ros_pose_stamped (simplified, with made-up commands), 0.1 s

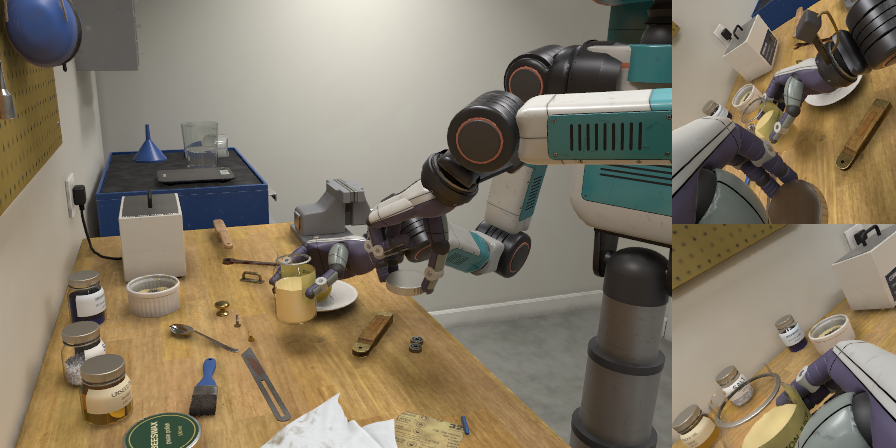R 496 -306 106, 92 18 -36, 19 -98 0, 53, tips 18 11 124, 19 79 123, 3 78 123, -13 77 119, -28 67 108. L 471 -111 172, 0 -1 -100, -8 100 -1, 44, tips 15 -16 122, 24 -75 123, 5 -75 123, -8 -29 64, -17 -31 57. Camera 1012 337 445, -66 -70 -28, -73 68 1
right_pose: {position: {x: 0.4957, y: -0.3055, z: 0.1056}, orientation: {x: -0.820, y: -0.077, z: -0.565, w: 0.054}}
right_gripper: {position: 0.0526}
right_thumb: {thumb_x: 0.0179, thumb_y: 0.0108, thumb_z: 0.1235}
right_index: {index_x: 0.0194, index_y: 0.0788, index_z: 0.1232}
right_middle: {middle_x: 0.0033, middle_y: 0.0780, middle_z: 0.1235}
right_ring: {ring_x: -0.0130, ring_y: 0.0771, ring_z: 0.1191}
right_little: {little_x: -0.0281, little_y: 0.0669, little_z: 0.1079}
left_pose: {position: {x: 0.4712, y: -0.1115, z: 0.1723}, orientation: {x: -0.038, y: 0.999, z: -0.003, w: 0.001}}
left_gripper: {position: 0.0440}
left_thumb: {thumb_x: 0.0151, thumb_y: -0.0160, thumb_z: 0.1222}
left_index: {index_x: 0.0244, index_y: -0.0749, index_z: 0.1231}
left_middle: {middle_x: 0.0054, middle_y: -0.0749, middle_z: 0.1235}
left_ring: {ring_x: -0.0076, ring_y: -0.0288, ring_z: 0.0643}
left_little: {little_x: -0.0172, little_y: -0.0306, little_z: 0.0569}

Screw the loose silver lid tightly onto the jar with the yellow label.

right_pose: {position: {x: 0.4902, y: -0.2666, z: 0.1031}, orientation: {x: -0.817, y: -0.106, z: -0.562, w: 0.074}}
right_gripper: {position: 0.0378}
right_thumb: {thumb_x: 0.0206, thumb_y: 0.0651, thumb_z: 0.0994}
right_index: {index_x: 0.0198, index_y: 0.0440, index_z: 0.1151}
right_middle: {middle_x: 0.0049, middle_y: 0.0573, middle_z: 0.1178}
right_ring: {ring_x: -0.0125, ring_y: 0.0719, ring_z: 0.1183}
right_little: {little_x: -0.0276, little_y: 0.0649, little_z: 0.1078}
left_pose: {position: {x: 0.4713, y: -0.1119, z: 0.1724}, orientation: {x: -0.038, y: 0.999, z: -0.003, w: 0.001}}
left_gripper: {position: 0.0287}
left_thumb: {thumb_x: 0.0181, thumb_y: -0.0510, thumb_z: 0.1102}
left_index: {index_x: 0.0222, index_y: -0.0561, index_z: 0.1197}
left_middle: {middle_x: 0.0051, middle_y: -0.0521, middle_z: 0.1155}
left_ring: {ring_x: -0.0078, ring_y: -0.0291, ring_z: 0.0633}
left_little: {little_x: -0.0163, little_y: -0.0307, little_z: 0.0583}
